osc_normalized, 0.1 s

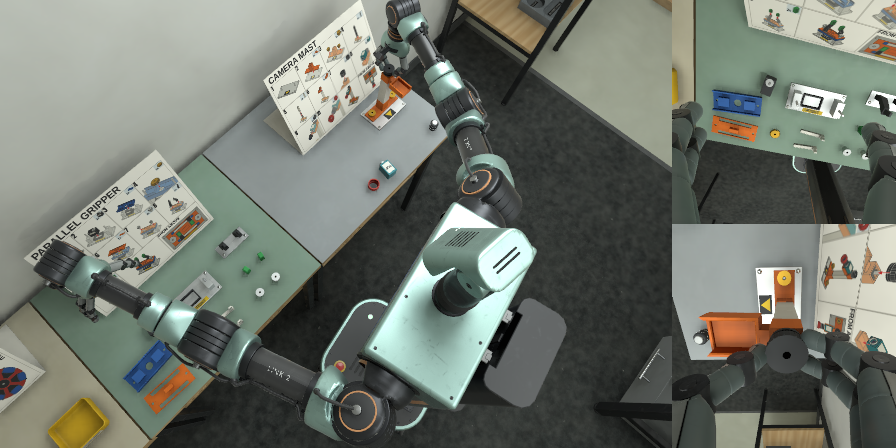R 492 -652 217, 0 1 -100, 99 -14 0, 24, tips 0 -20 145, 12 22 146, -12 20 146. L 695 318 306, 0 0 -100, 0 -100 0, 126, tips 0 75 145, 12 -74 147, -12 -74 147. Base. Camera 156 247 1434, 16 -30 -94, -84 -54 3

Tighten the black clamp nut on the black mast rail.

[0.001, 0.003, 0.000, 0.001, 0.000, -0.341, 0.85, 0.000, 0.000, 0.000, 0.000, 0.000, 0.000, 0.000, 0.000, 0.000, 0.000, 0.000, 0.000, 0.000, 0.000, 0.000, -1.00, 0.000, 0.000, 0.000, 0.000, 0.000, 0.000, 0.000, 0.000, 0.000, 0.000, 0.000, 0.000]
